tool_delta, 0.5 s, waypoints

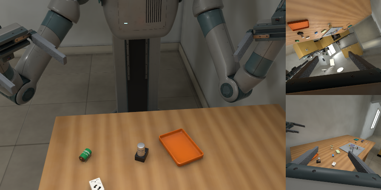R -241 340 550, 78 22 -59, -62 8 -78, 128. L 302 331 611, -55 14 -82, 76 -32 -56, 128. Camera 615, 0 59 80, 100 0 0

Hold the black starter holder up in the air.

R424437592513460486466 L509456554539506531466
